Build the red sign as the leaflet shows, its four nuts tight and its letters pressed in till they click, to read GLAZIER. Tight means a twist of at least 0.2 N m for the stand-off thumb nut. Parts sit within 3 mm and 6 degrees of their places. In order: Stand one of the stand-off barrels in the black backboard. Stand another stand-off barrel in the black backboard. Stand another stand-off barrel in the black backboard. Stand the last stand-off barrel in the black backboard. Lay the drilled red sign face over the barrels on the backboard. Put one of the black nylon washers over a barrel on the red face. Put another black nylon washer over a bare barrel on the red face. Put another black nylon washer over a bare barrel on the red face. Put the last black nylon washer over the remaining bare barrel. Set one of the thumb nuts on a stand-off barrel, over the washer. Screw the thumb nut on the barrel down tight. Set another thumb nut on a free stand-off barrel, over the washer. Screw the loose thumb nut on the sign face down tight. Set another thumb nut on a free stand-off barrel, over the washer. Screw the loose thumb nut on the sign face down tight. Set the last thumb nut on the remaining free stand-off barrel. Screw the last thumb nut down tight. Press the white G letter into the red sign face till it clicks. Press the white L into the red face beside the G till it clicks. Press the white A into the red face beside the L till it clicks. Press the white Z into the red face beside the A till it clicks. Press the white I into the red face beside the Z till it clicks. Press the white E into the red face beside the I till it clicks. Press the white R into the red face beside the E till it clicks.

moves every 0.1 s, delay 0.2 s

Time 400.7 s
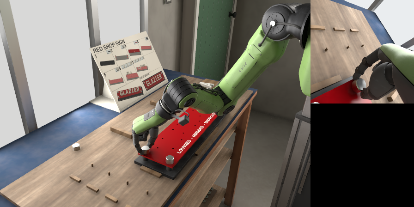C527 R493629423499599513400500496001t501536624i529557625m507545569r490541561e562610471

Rt511509498
Rt511510497i494489495r500500501
Rt512511496i494489495
Rt512512496
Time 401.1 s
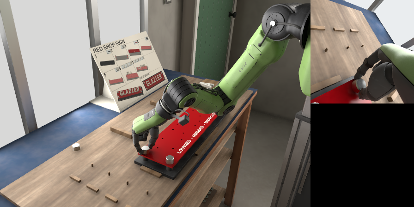C527 R493629423499599513400500496005t505532625i525559626m507545570r490541561e562610471

Ri496487495
Rt509514495
Rt503499500i497501500
Rt501497500i498503500
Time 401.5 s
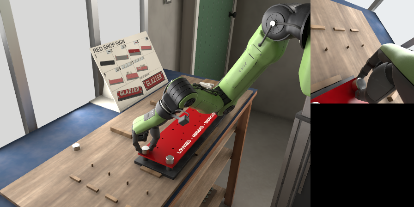C527 R494629424499599513400500496009t513530624i517562626m507545570r490541562e562610471

Rt500495500i499505500
Rt498497500i502503500
Rt493499500i508501500
Rt487504500i512497500
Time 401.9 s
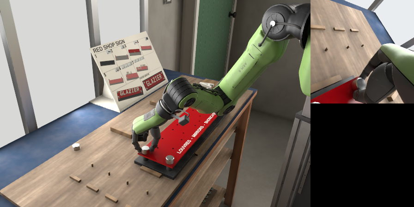C527 R494629423499599513400500496014t514527624i515565626m507545570r490541562e562610471

Rt487507500i513493500
Rt492508499i507492499
Rt501510499i500490498
Rt508513499i494488497
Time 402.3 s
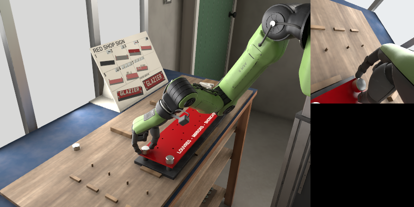C527 R494629423499599513400500496011t502528625i528564626m507545570r490541562e562610471

Rt511513498i493487496
Rt512508500i494490497
Rt512508499
Rt512508498i494490496
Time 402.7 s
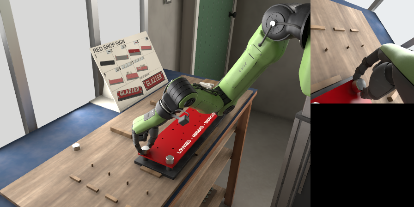C527 R494629423499599513400500496001t502535624i528557626m507545570r490541562e562610471

Rt512509497i494490495
Rt512510497i494489495
Rt512512496i495489495
Rt511513496i495488495
